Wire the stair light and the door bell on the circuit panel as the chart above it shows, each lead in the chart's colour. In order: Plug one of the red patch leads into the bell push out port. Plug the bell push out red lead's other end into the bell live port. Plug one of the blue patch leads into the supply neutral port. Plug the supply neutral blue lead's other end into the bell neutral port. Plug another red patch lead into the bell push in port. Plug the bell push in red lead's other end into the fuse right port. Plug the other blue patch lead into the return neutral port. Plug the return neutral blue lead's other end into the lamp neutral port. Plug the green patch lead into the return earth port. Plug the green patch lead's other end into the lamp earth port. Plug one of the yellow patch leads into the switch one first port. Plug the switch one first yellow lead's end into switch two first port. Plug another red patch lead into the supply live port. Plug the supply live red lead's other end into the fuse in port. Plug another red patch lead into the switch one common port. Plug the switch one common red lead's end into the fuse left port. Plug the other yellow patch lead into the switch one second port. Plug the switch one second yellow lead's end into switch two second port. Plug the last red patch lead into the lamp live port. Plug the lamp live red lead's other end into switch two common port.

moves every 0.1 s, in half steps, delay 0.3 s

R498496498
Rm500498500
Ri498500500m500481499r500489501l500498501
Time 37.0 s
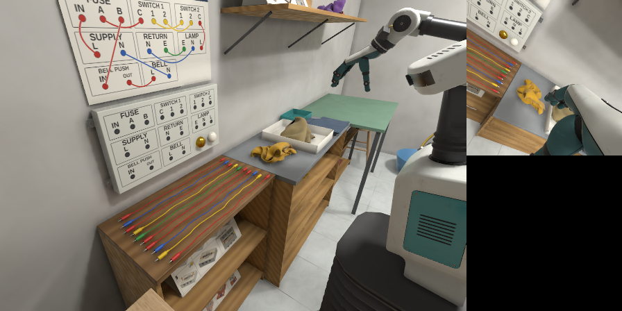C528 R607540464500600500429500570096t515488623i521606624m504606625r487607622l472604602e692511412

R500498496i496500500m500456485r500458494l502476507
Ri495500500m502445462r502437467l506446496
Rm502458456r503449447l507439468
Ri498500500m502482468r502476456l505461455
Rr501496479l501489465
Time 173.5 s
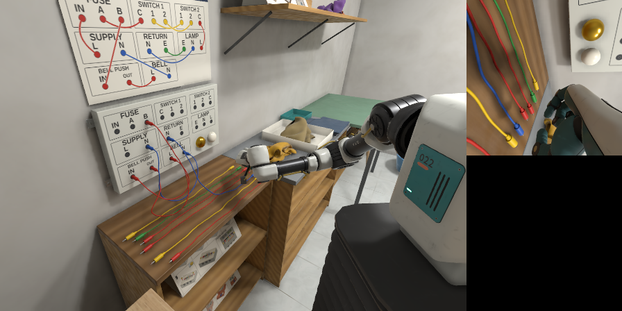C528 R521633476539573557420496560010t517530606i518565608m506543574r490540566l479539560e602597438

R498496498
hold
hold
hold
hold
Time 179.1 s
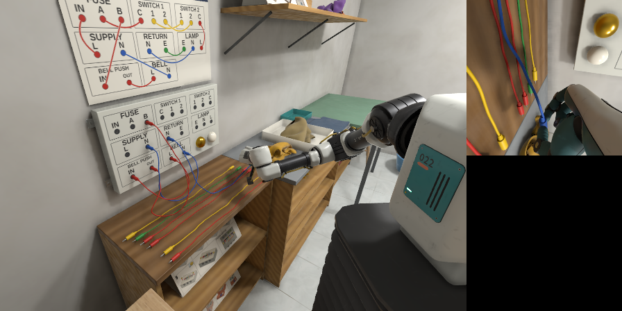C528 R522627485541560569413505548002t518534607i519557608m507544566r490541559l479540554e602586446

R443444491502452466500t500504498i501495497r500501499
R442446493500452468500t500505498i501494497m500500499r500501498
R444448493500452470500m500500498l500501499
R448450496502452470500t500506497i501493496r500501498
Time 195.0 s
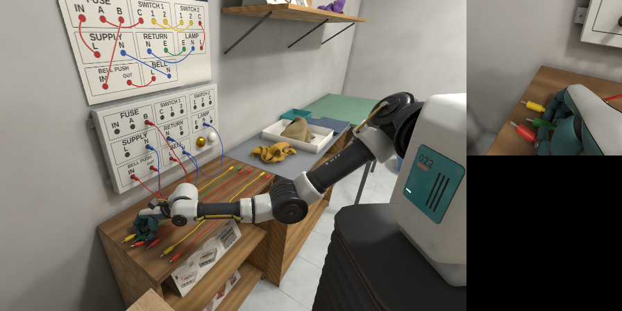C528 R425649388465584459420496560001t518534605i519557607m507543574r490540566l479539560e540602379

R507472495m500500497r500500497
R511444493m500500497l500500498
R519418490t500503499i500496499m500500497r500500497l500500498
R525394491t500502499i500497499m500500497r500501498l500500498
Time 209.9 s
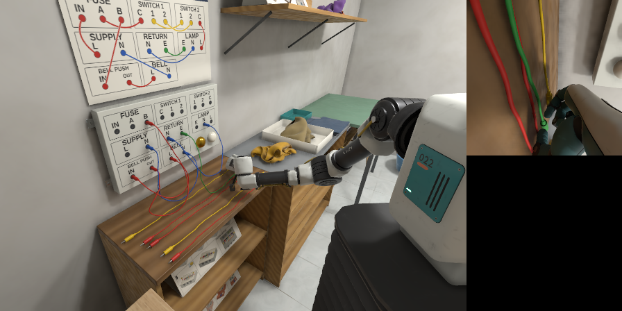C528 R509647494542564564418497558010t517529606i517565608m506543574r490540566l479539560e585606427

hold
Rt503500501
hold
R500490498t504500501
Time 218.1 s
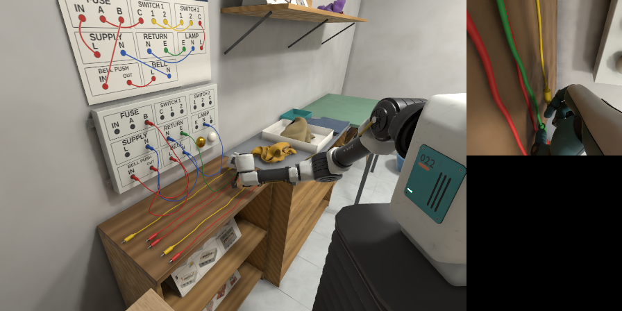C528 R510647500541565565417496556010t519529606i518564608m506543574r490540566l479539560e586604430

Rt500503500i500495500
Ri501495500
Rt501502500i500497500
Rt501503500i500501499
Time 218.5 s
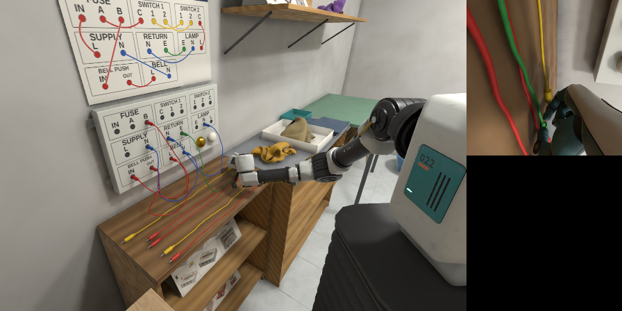C528 R510648500541565565417496556003t517533606i518559608m506543574r490540566l479539560e586604429

Rt501500500i500499499
Rt502501499i501496498m500500499r500500499
Rt502503498i501494498m500500497r500500497l501500497
Rt502503499
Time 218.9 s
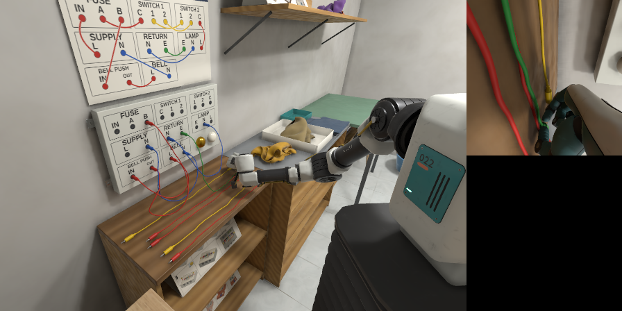C528 R510648500541564565417496556001t516535606i518557608m506543574r490540566l479539560e586604429

Rm500500497r500500497
Rt502503499m500500497r500500497l500500498
R500492498m500500497l500500498
R498486496i501497499m500500497r500500497l500500498
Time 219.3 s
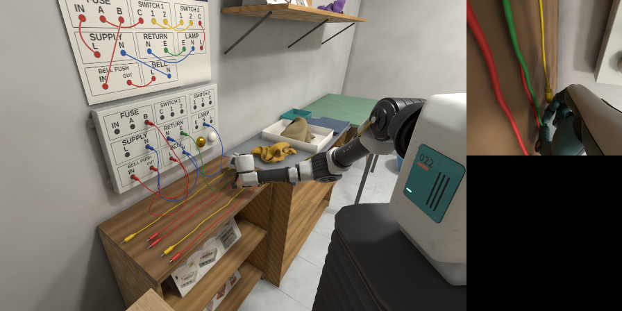C528 R510648500541564565417496556000t516535605i519553607m506543571r490540563l479539557e586604429

R493486487t501504499m500500497r500501498l500501498
R489490477i500497499m500500497r500501498l500501498
R485494472i500497499r500501498l500501498
R485498474t500504498i500496499m500501498r500501498l500501498
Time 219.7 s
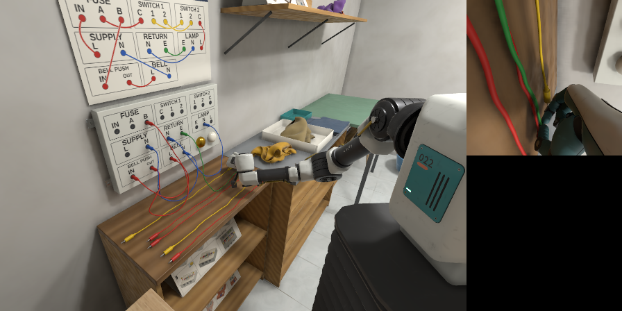C528 R510646499541565564417496556000t518536606i520552607m506544567r490540560l479540554e586604430

R490502481m500501498r500501498
R497506490t501505498l500501498
R500504496i501496498r500501499
Rm500501499
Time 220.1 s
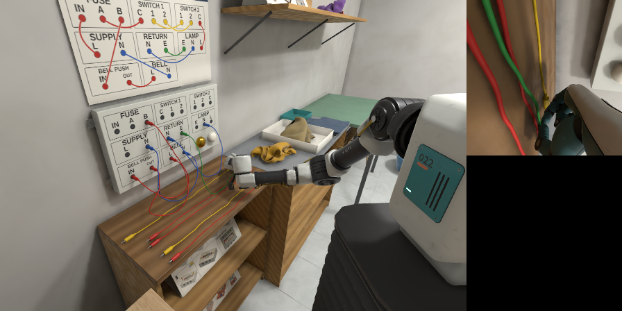C528 R507646495541564565417496556000t517536606i519552607m507544565r490541558l478541552e584606427

hold
hold
hold
hold
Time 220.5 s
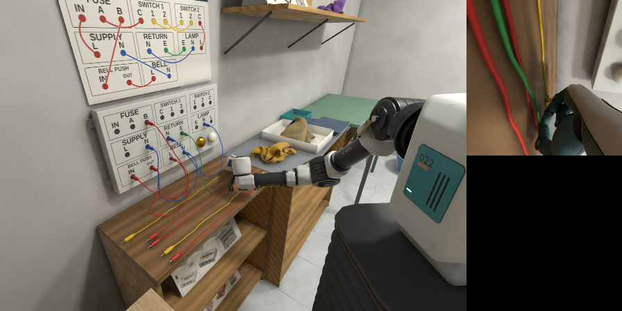C528 R507647494541564565417496556000t517537606i519552608m507545563r490542557l478542551e583607426

R500492498
R500484498
R501474494
R501468488t500504499i500496499r499501499
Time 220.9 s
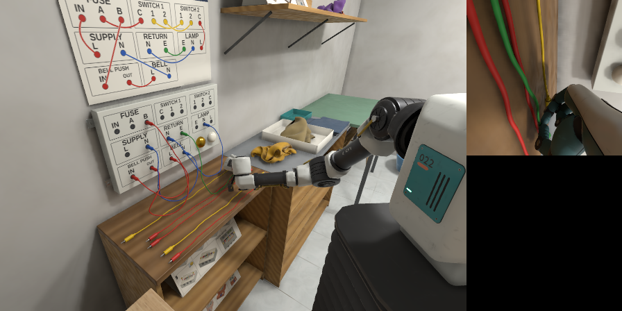C528 R507647494541564565417496556000t517537606i520552608m507545563r490542557l478542551e583607426

R504470482
R506478483i501496498
R505486489t501505498
hold
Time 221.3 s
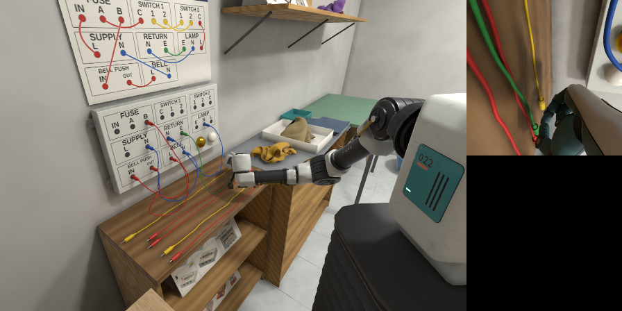C528 R507643493541565564417496556000t517539606i519550607m507545563r490543556l478542551e584606427

Ri500497498
Rt500502499i499499499
Rm500499502r500499502l501499502
Ri500499499m500499504r500499503l501499503
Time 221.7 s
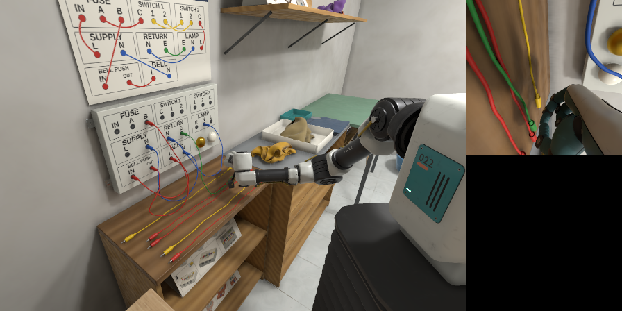C528 R507641491541564565417496556000t517539606i520550607m507545563r490543556l478542551e586606428

Rm500498503r500498502
R503494508496510498500t500499500i500502500m500499503r500499502
R507494523493522495500t500494501i499509500m500500505r501498503l500500502
R508494531492528497500t500490500i498513500m500500504r500499507l501498506
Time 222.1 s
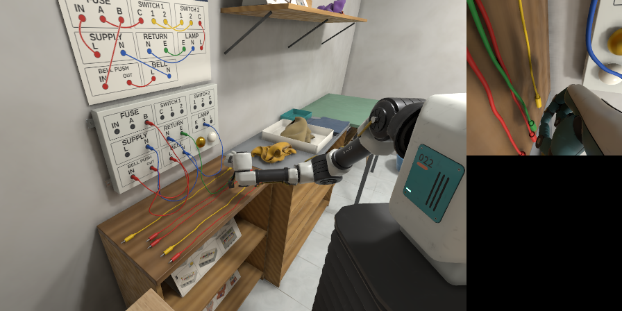C528 R507641491541564564417496556000t517539606i519551608m507544565r490542558l478541553e585606428

R508498533494530499500i498512500
R509502529494528499500t500495500m500500502l500499504
R508508521496524498500m500500504
R507512511498518498500i500500501
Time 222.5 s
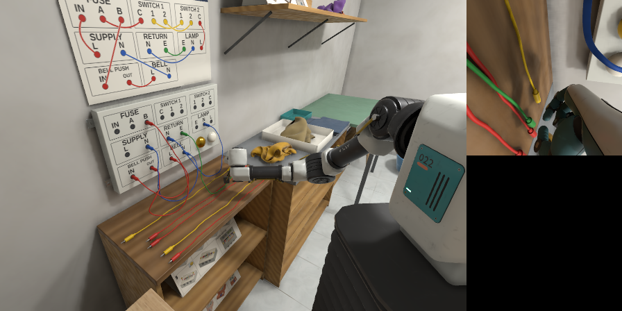C528 R509641497553567553428501570008t517531606i518563608m507544570r490540565l479539558e577604427

R504516504i500499500
R502516500500504500500
R502516498
R502512498
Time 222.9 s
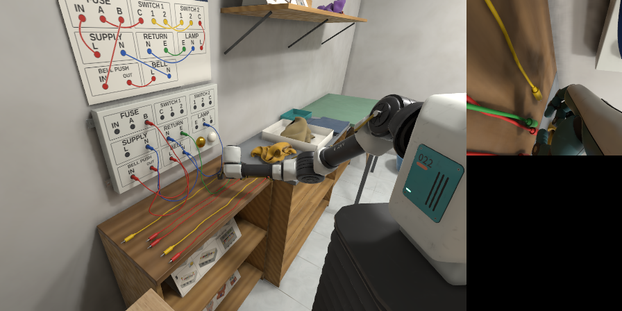C528 R510644500560567544438504579010t517529606i517565608m507543574r490540566l478539559e569602425

R502510498
hold
R502500498
Rt501500500
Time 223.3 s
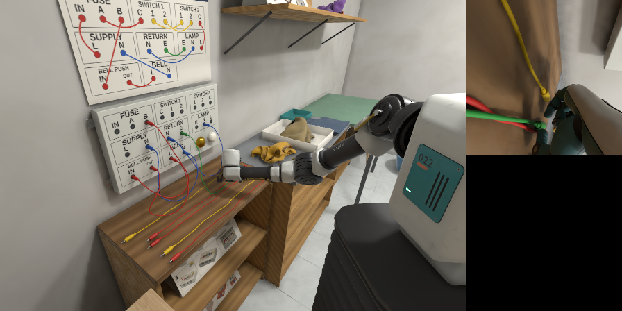C528 R510647500560567544439504579010t517529606i518565608m507543574r490540566l478539559e568603424

hold
hold
R502500496t502500500
R505500495
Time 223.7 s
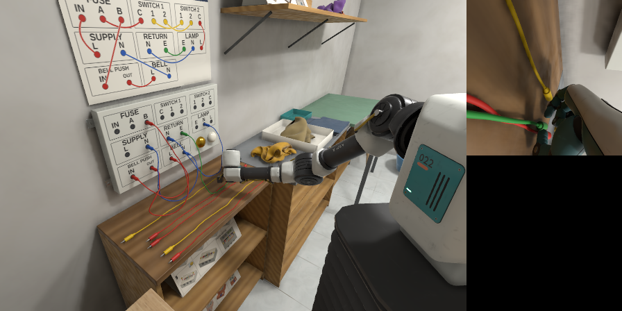C528 R511648500560567544439504579010t517529606i518565608m507543574r490540566l478539559e568603424

hold
R502500496t502500501
hold
hold
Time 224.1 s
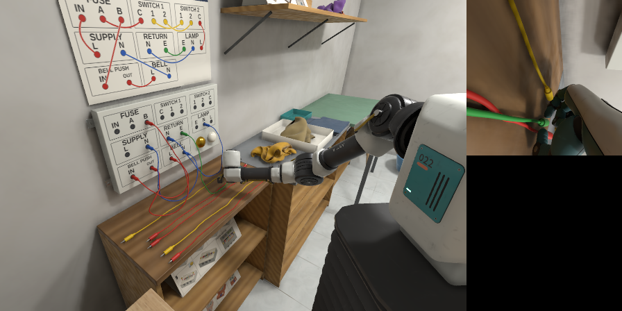C528 R511648499560567544439503579009t517530606i518564608m507543574r490540566l478539559e568603424

hold
Rt502499501
hold
Rt501504501i500495500
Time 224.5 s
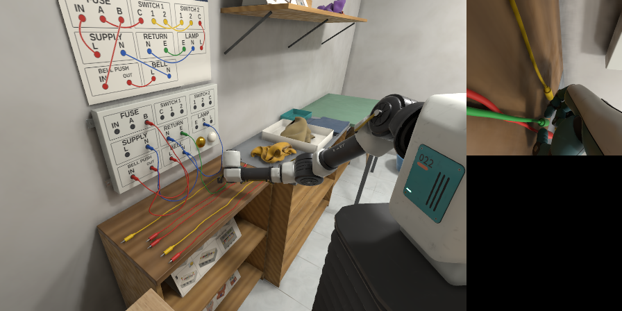C528 R511648499560567544439503579009t517530606i518564608m507543574r490540566l478539559e568603424

Ri501495500
Rt501504500i501495500
Rt501499500i501495500
Rt501500499i500498499
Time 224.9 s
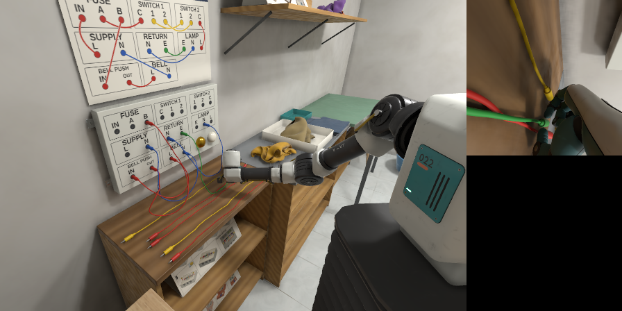C528 R511648499560567544439504579007t517531606i518562608m507543574r490540566l478539559e568603424

Rt502503498i501496498m500500498r500500498l501500498
Rt502507497i501495497m500500497r500500497
Rm500500497l501501497
R502494498i501495498m500500497r500500497
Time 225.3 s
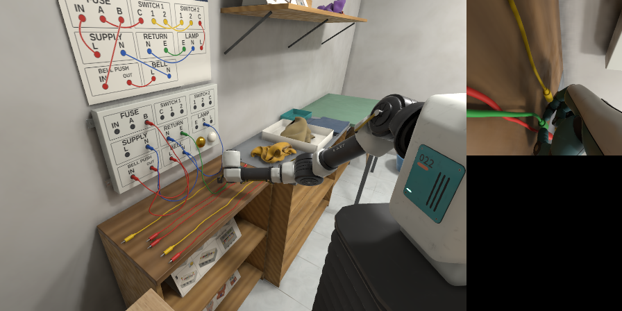C528 R511648499560567544439503579005t516531606i518558608m507543574r490540566l478539559e568603424

R502484498t501505499m500500497r500500497l501500498
R502474496m500500497l500500498
R503468494t500504499i500496498m500500497r500500497l500500498
R505466493t500502500i500497499m500500497l500500498
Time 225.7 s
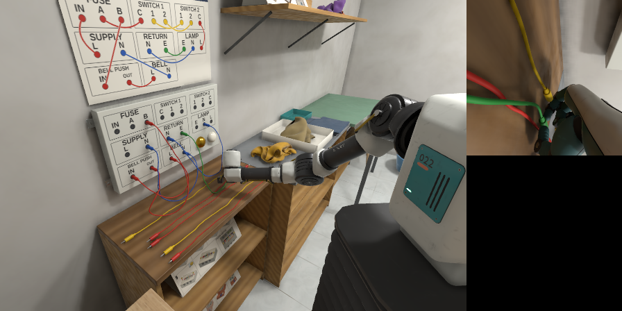C528 R511648499560567544439504579002t517534605i519558607m507544570r490540562l479540556e569603424

R505464491m500501498r500501498l500501498
R505470493l500501499
Rt500502499r500502500l500501500
R502492498
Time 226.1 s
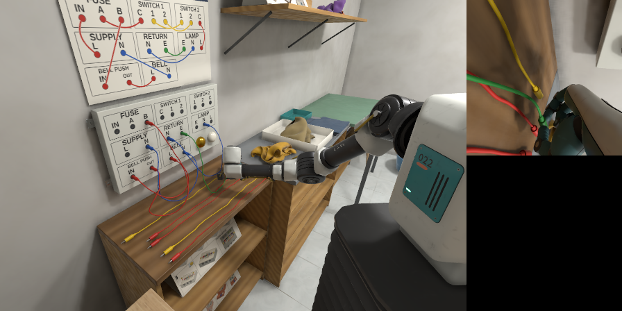C528 R511642498560567544439503579002t517534606i519557608m507544566r490540559l479540553e571603426

hold
Rm500500501
hold
hold
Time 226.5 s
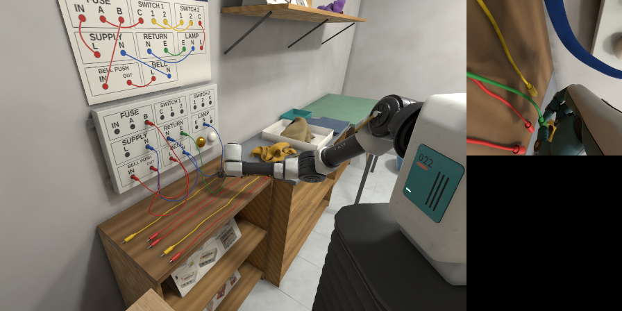C528 R512640498560567544439504579002t517534606i519557608m507544566r490542559l478541553e572602427

R502494498
R502478498
R502458498
R502432498500498500500
R502414496500494498500
R498390496498482496500
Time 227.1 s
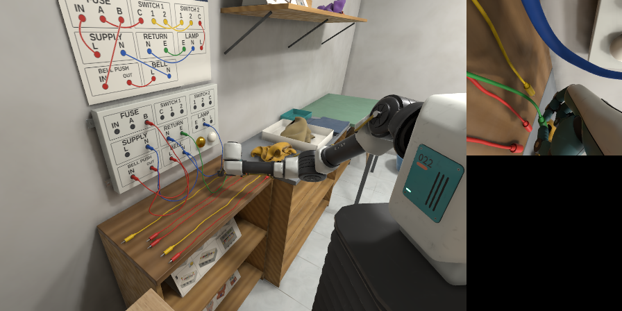C528 R512636498560567544439503579002t517534606i519557608m507544566r490542559l478541553e572601428

R493374491497468492500
R482370486497456490500t500503499
R470374480495450487500i500496498m500500499r500500499
R457386475495446487500t501504498m500500498r500500498l500500499
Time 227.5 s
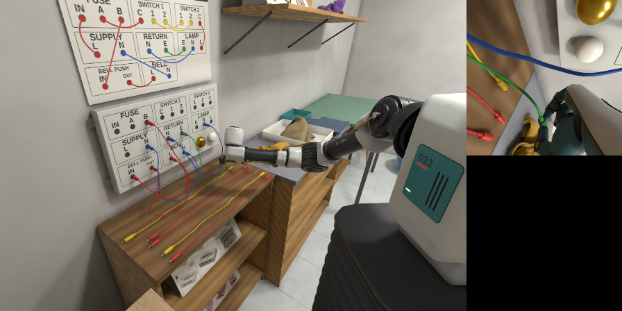C528 R511619498557566549432505573002t517534606i519557608m507544566r490542559l478541553e576597434

R447402474495444487500t501505498i501495497m500500497r500501498l500501498
R441418473495442489500i501494497r500501498
R441432473495442491500t500506497
R441446473497442494500t500507497i501493497
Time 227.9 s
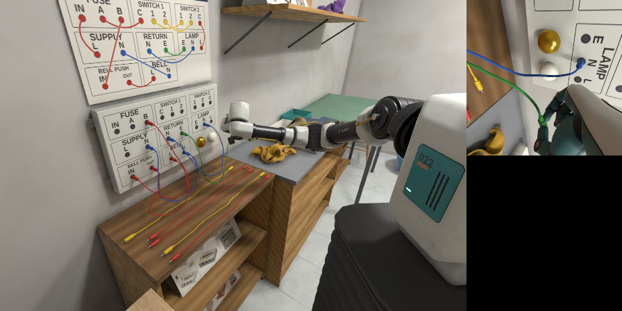C528 R504596494542563565411513545002t518534606i518557608m507545565r490542558l478541553e581583446

R441458475497444494500m500501499
R442472477495444493500
R444482477495442495500
R448492478496442496500
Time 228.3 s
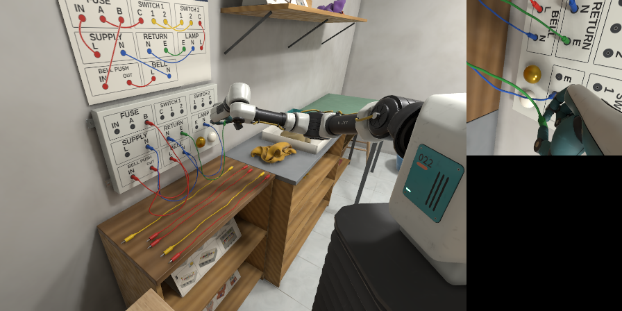C528 R491583490518563576402521506002t518534606i518557608m507544563r490543557l478542551e580573451

R454500478496442498500
R462510479496442498500
R472518485496442498500
R486526486498442498500
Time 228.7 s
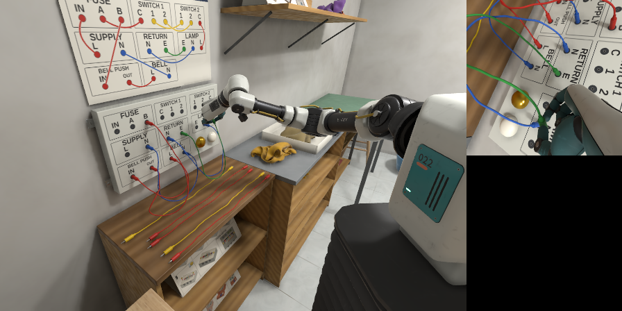C528 R478581485490565576409524467002t517534606i518557609m507545563r490543557l478542551e579570452

R497530494500444500500
R502524518502460500500
R497518542504478502500
R482518532500490500500t500506497i501494496r500500499
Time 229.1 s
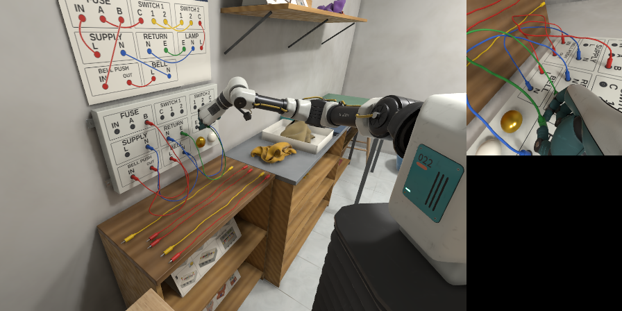C528 R472586482462566565430526433002t517534606i518557609m507545563r490543557l478542551e582563455

R469516508498494498500t500503498i501496497
R473508491t500503499m500499502r500500501l501499501
Ri501497498
Rm500499503r500499502l501499502
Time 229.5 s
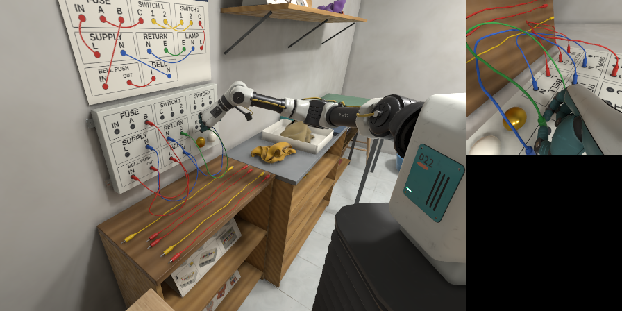C528 R469590488452565559441526423002t517534606i518557608m507545563r490543556l478542551e580563455

Rr500499502
Rm500500502
hold
hold
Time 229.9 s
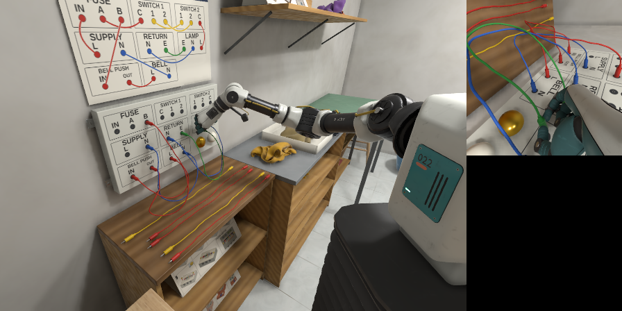C528 R467591487452566558442526423002t517534606i519557608m507544565r490542558l479541553e574570451

hold
hold
hold
hold
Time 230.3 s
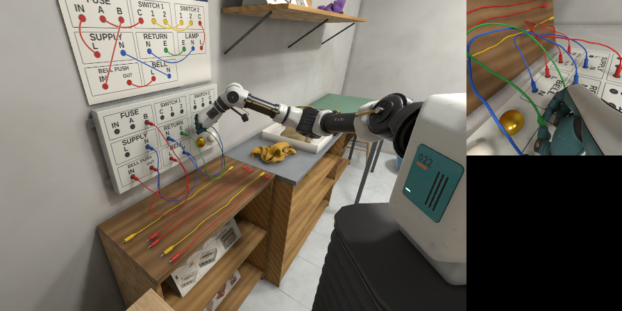C528 R467591487452566558442526423002t517534606i519557608m507544567r490542559l479541553e574570451

hold
hold
hold
hold
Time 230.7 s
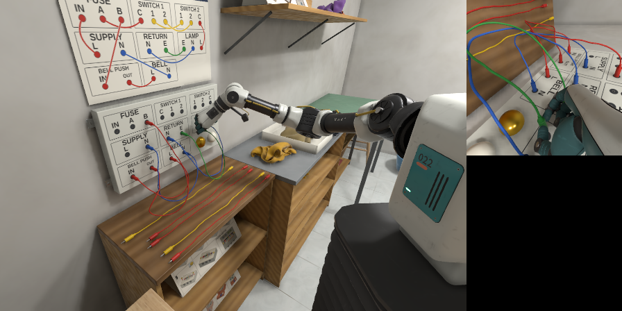C528 R467591487452566558442526423002t517534606i519557608m507544567r490542559l479541553e574570451

hold
R496496504500504498500i500496498
R491498509498506498500t501504498m500500499r499500499
R489498507t501505498i501495498m500500498l500500499
R492498503r500501498
R496496502l500501499
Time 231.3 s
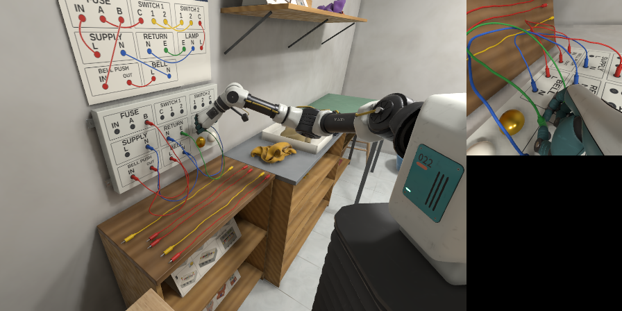C528 R467591488453566559441526423002t517534606i519557608m507544567r490542559l479541553e573571450

R496494502
R496494502
R496494502
Rt500506497i501495497m500501499l500500499
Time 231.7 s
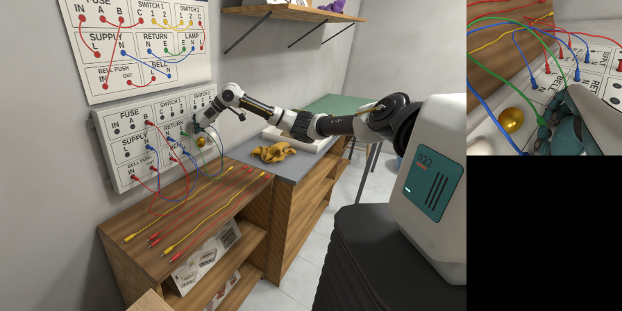C528 R464591489455567559440526424001t518534606i519557608m507544565r490542557l478541552e568573447

Rt500507497i501494497r499500499
Rt500505497i501495497m500500498
Rt500506497i501494496m500500499r500501499
Rt500507497i501493496
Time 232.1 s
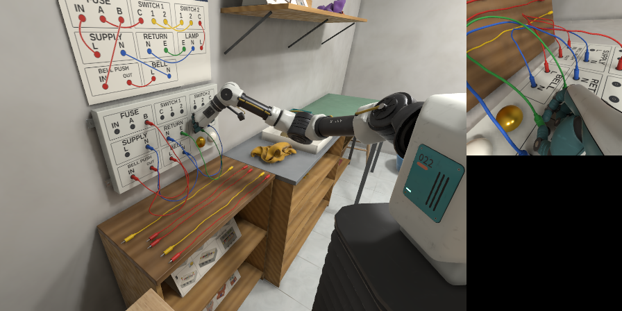C528 R463591490454567559440526424001t518535606i519556608m507545564r490543557l478542552e565573446

Rt500508496i500492495
Rt500509496i501491495
Rt500510495
hold
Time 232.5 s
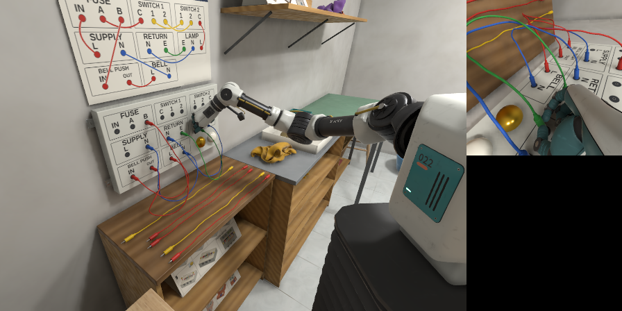C528 R463591490454567559440526424001t518535606i520556608m507545563r490543556l478542551e565573446

Rt500507497i501494496
Rt501508496i501492495
R498492500500496500500t501513493i502487492
R494488503500494498500t502518489i503483488
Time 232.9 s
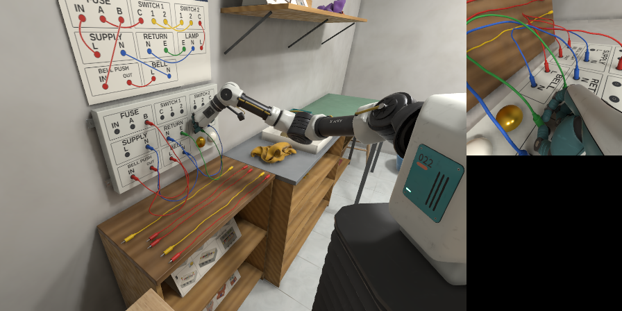C528 R463591490454567559440526424001t518535606i520556608m507545563r490543556l478542551e565573446

R489488505500494498500
R489492505t501519489i504483488
R491496505
R494500501t501514492i502488493
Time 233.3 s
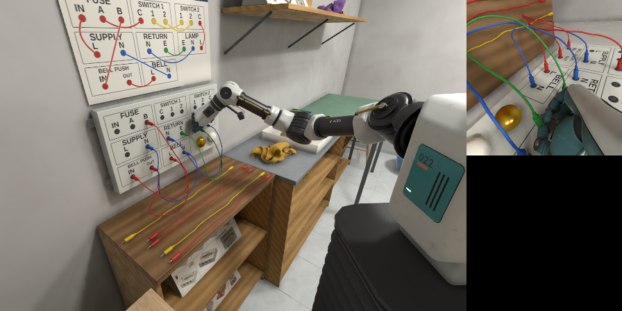C528 R463590490453567557442526423000t519536606i518556608m507545563r490543556l478542551e562573445

R496498504i503487493
Ri503487492
R498498504t501515490i503486491
Rt501516490i503486491
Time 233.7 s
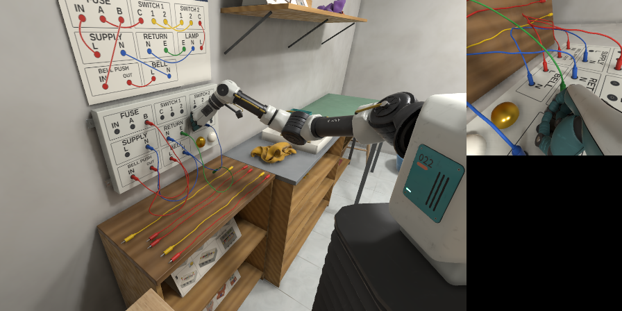C528 R461590491452567557443526422000t519541604i520551605m507545563r490543556l479541550e559572443

hold
R498498498500500500500i503486490
Rt502515489
Ri504487490
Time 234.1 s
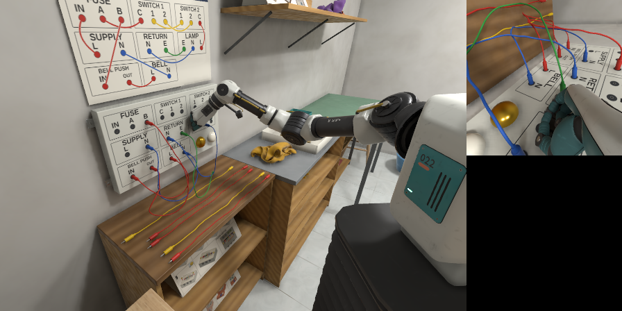C528 R461589491452566557444526422000t519541605i520550606m507545563r490543556l479541550e559572443

Rt501514489
Ri504488490
Rt501509492i503492493m500501497r500501498l500501499
Rt500504496i502496497l500501498
